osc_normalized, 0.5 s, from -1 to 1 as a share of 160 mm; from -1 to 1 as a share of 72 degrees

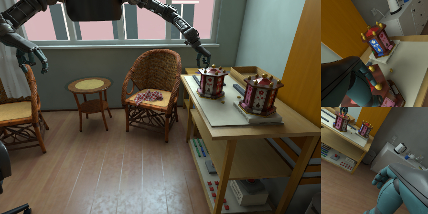R 572 -338 1145, 0 0 -100, 50 87 0, 63, tips 15 8 124, 23 86 125, 6 86 126, -10 40 66. L 415 584 1001, 0 0 -100, -77 -64 0, 14, tips 15 -26 124, 16 -66 125, 7 -44 74, -10 -40 66. Base. Camera 1456 -206 1375, -80 37 -47, 42 91 0

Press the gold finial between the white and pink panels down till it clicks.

[0.000, 0.000, 0.000, 0.000, 0.000, 0.000, -0.31, 0.000, 0.000, 0.000, 0.000, 0.000, 0.000, 0.000, 0.000, 0.000, 0.000, 0.000, 0.000, -0.049, -0.011, -0.108, -0.014, 0.023, 0.006, 0.69, 0.000, 0.000, 0.000, -0.006, -0.008, 0.004, 0.000, 0.000, 0.000, 0.000, 0.000, 0.000, 0.000, 0.000, 0.000]
